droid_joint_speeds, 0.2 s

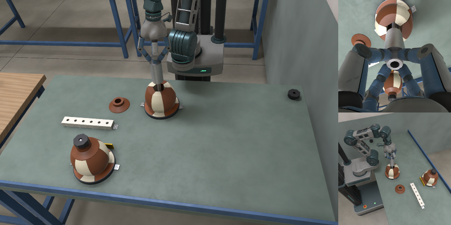R joints 0 17 -37 120 23 87 -55, 396 -91 1145, 15 -7 -99, 96 27 12, 25, tips 0 -21 157, 22 0 157, 0 22 158, -22 0 157. Torso joints 593. Base. Camera 1253 165 1785, -65 -17 -74, -16 98 -9

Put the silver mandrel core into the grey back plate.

[0.14, -0.29, -0.06, 0.12, -0.01, -0.06, 0.16, 0.94, 0.000, 0.000, 0.000, 0.000, 0.000, 0.000, 0.000, 0.000, 0.000, 0.000, 0.000, 0.000, 0.000, 0.000, 0.000, 0.00]
